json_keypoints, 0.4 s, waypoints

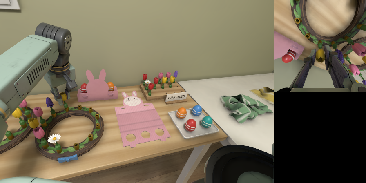R 795 -34 96, 26 0 -97, 0 100 0, 24. Camera 311 132 455, 49 -66 -58, -77 -64 8
{"arm": {"points": [763.8, -33.7, 211.8, 794.6, -56.0, 95.9, 794.8, -12.3, 95.8]}}

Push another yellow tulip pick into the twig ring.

{"arm": {"points": [763.9, -33.9, 204.8, 794.8, -54.1, 88.9, 794.9, -14.1, 88.8]}}
